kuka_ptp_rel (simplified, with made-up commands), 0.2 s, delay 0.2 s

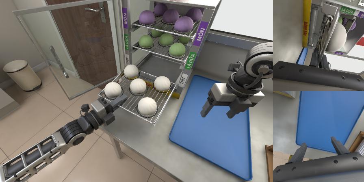R joints 63 64 -65 123 -99 96 55, 362 -257 133, 0 0 -100, 1 -100 0, 79. L joints -1 40 -37 115 27 2 93, 429 71 111, 72 -69 1, -1 0 100, 5. Torso joints 397. Base. Head 3 47. Camera 120 4 490, 68 4 -73, 5 -100 0

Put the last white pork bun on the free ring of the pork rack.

R: PTP_REL {A1 -0.07, A2 0.21, A3 0.10, A4 -0.02, A5 0.19, A6 -0.22, A7 -0.34}
L: GRIP(0.0)
